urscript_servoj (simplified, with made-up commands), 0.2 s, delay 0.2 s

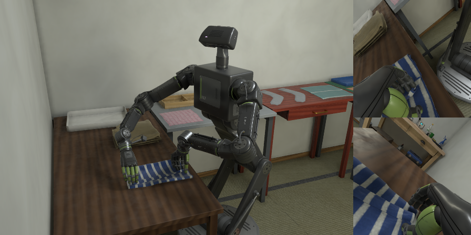R joints 62 24 -83 63 109 -39 -57, 555 -20 29, 5 18 -98, 27 95 19, 39, tips 15 20 124, 21 74 125, 4 74 125, -13 75 122, -28 76 109. L joints 53 37 -84 114 72 -62 -34, 305 49 27, 3 14 -99, 26 95 14, 39, tips 15 -20 124, 21 -74 125, 4 -74 125, -13 -75 121, -28 -76 109. Torso joints 447. Base. Camera 1174 1239 899, -53 -76 -37, -82 58 -1
right: servoj([1.0819, 0.4107, -1.4490, 1.1022, 1.8973, -0.6814, -0.9930])
right: rq_move(150)
right: set_thumb([0.015, 0.020, 0.124])
right: set_index([0.021, 0.074, 0.125])
right: set_middle([0.004, 0.074, 0.125])
right: set_ring([-0.013, 0.075, 0.122])
right: set_little([-0.028, 0.076, 0.109])
left: servoj([0.9209, 0.6537, -1.4696, 1.9845, 1.2571, -1.0745, -0.5935])
left: rq_move(152)
left: set_thumb([0.015, -0.020, 0.124])
left: set_index([0.021, -0.074, 0.125])
left: set_middle([0.004, -0.074, 0.125])
left: set_ring([-0.013, -0.075, 0.121])
left: set_little([-0.028, -0.076, 0.109])
set_torso([0.447])
set_base([0.000, 0.000, 0.0000])

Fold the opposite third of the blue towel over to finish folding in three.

right: servoj([1.0617, 0.4000, -1.4218, 1.0883, 1.9145, -0.6737, -1.0317])
right: rq_move(138)
right: set_thumb([0.015, 0.018, 0.124])
right: set_index([0.021, 0.076, 0.125])
right: set_middle([0.004, 0.076, 0.125])
right: set_ring([-0.013, 0.077, 0.122])
right: set_little([-0.027, 0.079, 0.109])
left: servoj([0.9348, 0.6514, -1.4748, 1.9861, 1.2498, -1.1033, -0.5781])
left: rq_move(135)
left: set_thumb([0.015, -0.016, 0.124])
left: set_index([0.021, -0.076, 0.125])
left: set_middle([0.004, -0.076, 0.125])
left: set_ring([-0.013, -0.077, 0.121])
left: set_little([-0.028, -0.078, 0.109])
set_base([0.000, 0.000, -0.0004])
